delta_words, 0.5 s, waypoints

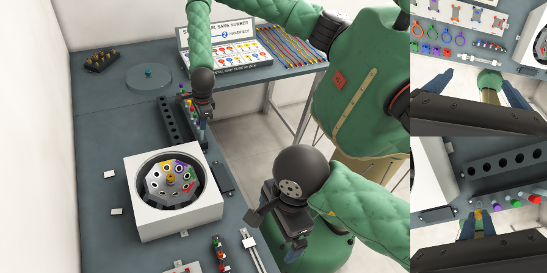R 2 817 838, 0 100 0, -32 0 95, 17. L 160 597 294, 0 100 0, -31 0 95, 110. Base. Camera 947, 1 73 69, 100 -2 0

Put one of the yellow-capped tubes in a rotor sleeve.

R left 2 up 103 near 13 tipaway 3 tipleft 1 close 4 L right 1 tipaway 0 B500500500
